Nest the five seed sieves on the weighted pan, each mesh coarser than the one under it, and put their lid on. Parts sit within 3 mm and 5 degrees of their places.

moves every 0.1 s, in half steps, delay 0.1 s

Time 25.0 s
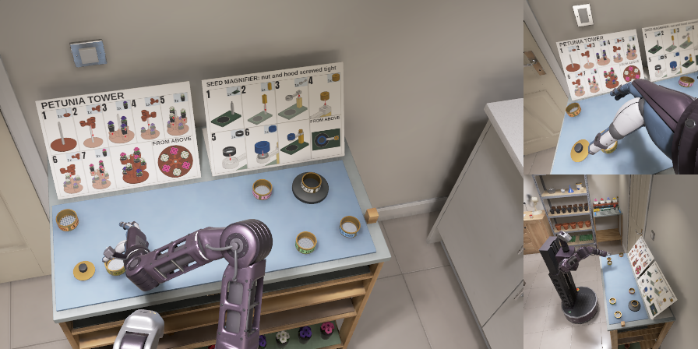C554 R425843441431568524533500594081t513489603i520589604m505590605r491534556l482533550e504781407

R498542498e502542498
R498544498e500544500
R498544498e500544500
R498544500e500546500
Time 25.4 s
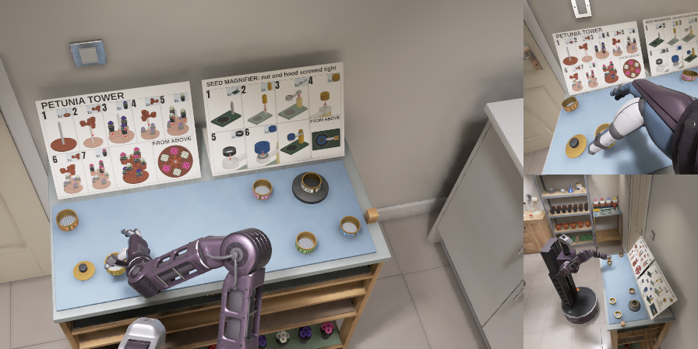C554 R425852441431568524533500594081t513489603i520589604m505590605r491534556l482533550e504790407

R498544500e500546500
R498546498e500546500
R500542498e502542498
R500536498e503538494
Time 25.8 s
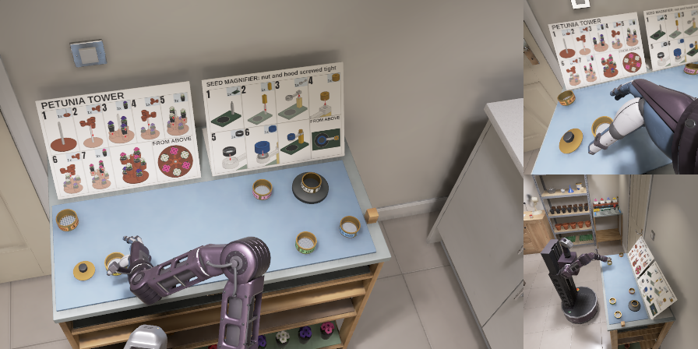C554 R425862441431568524533500594081t513489603i520589604m505590605r491534556l482533550e504799407

R500526498e503532492
R498520498e502524496
R498510500
hold
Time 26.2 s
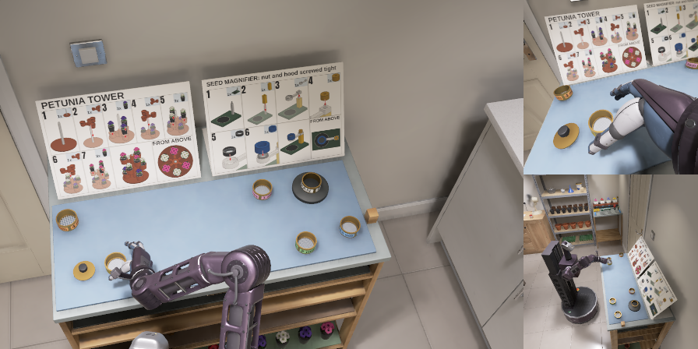C554 R425866441431568524533500594081t513489603i520589604m505590605r491534556l482533550e505803406

hold
R498502498
hold
hold
E500499
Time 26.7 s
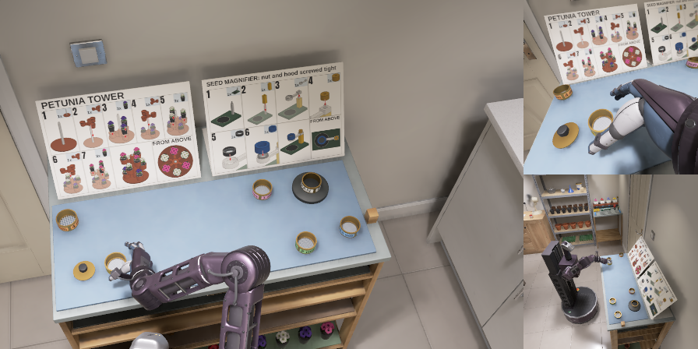C554 R425866441431568524533500594081t513489603i520589604m505590605r491534556l482533550e505803406

E502486
E505462
E509438
E510429
E508443
